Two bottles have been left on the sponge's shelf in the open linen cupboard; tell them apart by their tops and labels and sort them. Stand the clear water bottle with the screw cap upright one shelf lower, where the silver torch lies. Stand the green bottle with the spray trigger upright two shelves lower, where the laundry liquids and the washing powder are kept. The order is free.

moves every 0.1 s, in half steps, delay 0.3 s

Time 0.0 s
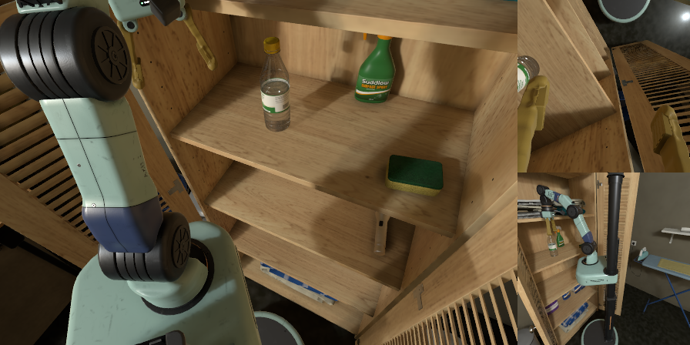C552 R464564352500600500404500472100e461531307

hold
R497504493499494496500
R492510485496486487500
R490516476493482479500
R488518474492478474500
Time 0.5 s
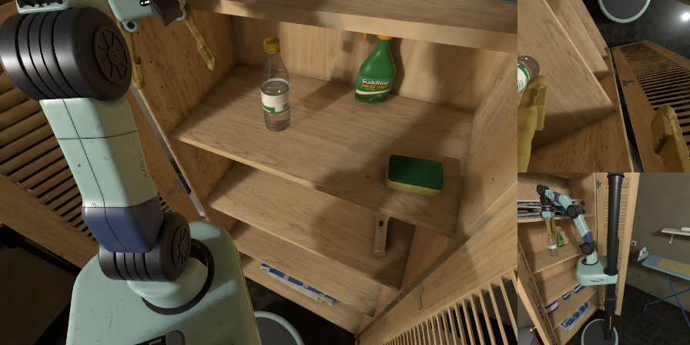C552 R464565351501600500405501470100e461530307

R494518475492476472500
R501518478492474472500
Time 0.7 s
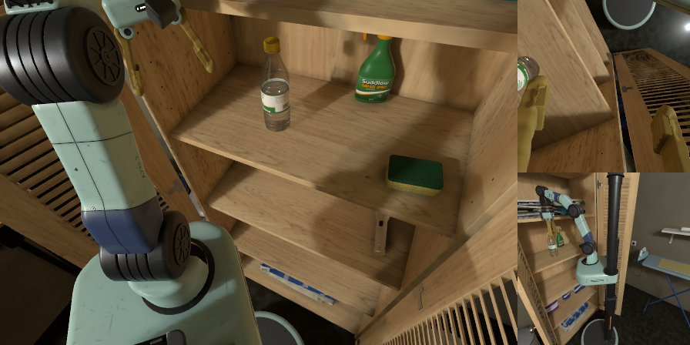C552 R463566349509600498407508464100e459530304

R507518483492476472500
R510518487492476470500
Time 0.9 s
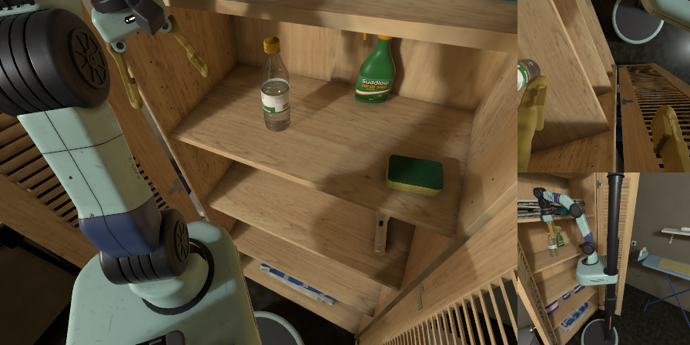C552 R462568346520598496412516455100e458529301

R513516492492476470500
R515512496492476472500
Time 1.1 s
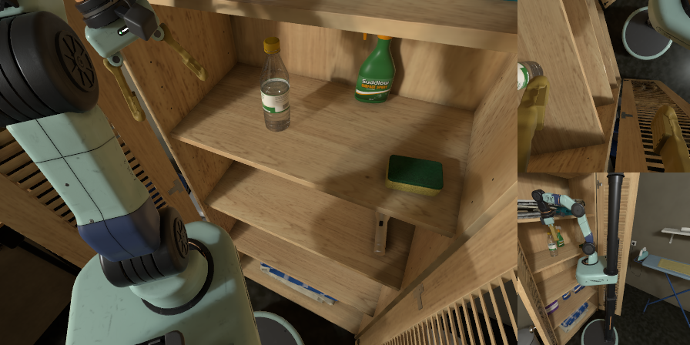C552 R463571344533594496421526445100e457529299

R516510500492478472500
R517510505492478470500
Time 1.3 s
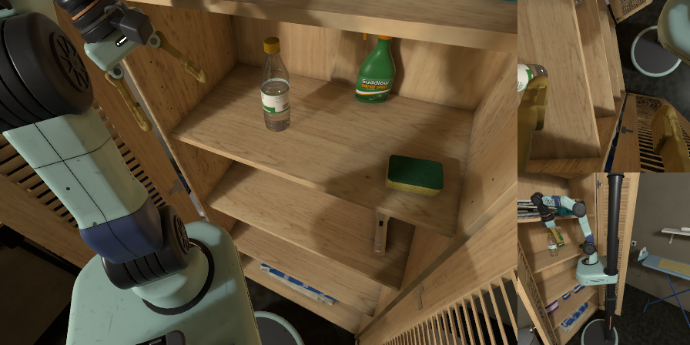C552 R464572343542591497427531439100e457528298

R519508509492478470500
R519506511492478470500
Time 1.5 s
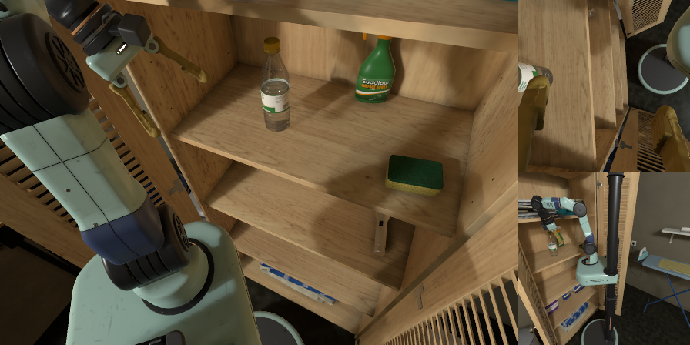C552 R465573343551586498436536432100e456528298

R518504515492478470500
R516502517492478470500
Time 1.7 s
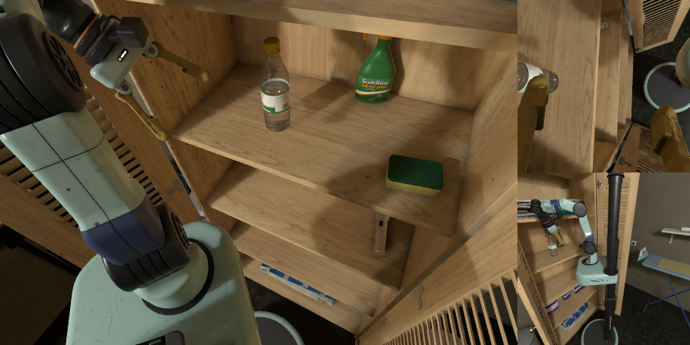C552 R467574344561579500447541426100e455529298

R515502519492478470500
R515500523490478470500
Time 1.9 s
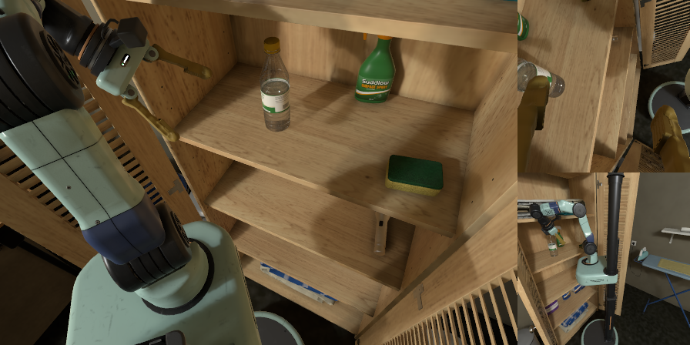C552 R469575345569572504458544421100e454529299

R514500525489480470500
R512500526491480468500
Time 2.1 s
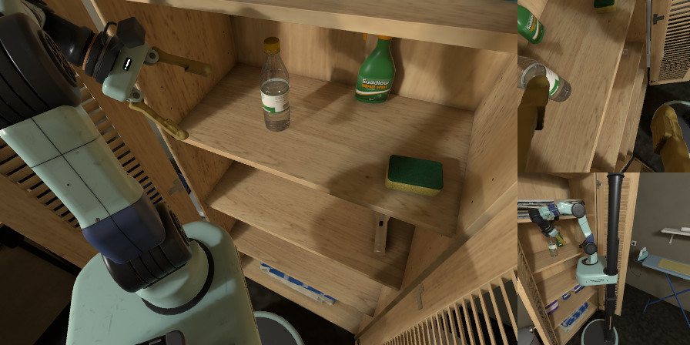C552 R471575347576564508470546416100e453529300

R510502528489480470500
R510502530487482470500
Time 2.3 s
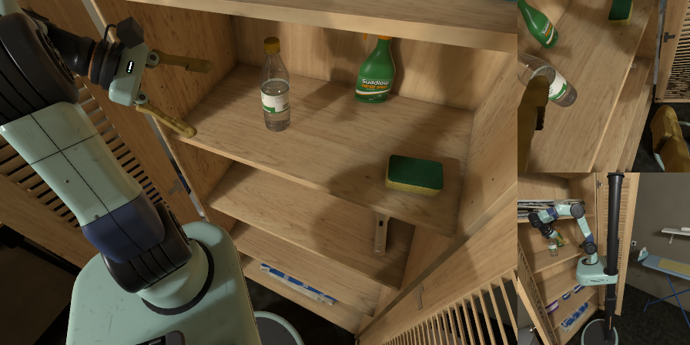C552 R473575350583555511482545413100e451530302

R507502531487482470500
R507504533487482470500
